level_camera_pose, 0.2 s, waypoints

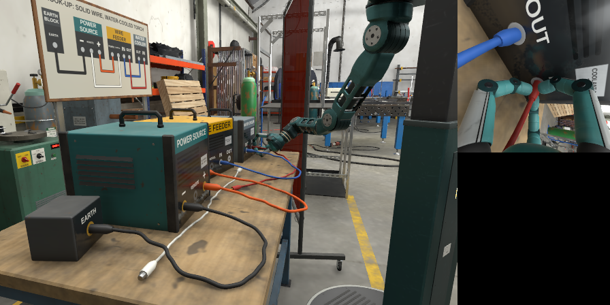R 126 298 1444, -86 33 40, 13 -61 78, 11, tips 0 -12 135, 14 8 135, -12 7 135. Base. Camera 344, 0 22 98, 100 1 0
R532574611414533540513439578011t500500500i500500500m500500500 B500500500

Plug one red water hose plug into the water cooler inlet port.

R532574611415534540512438578000t500518485i473485475m525486475
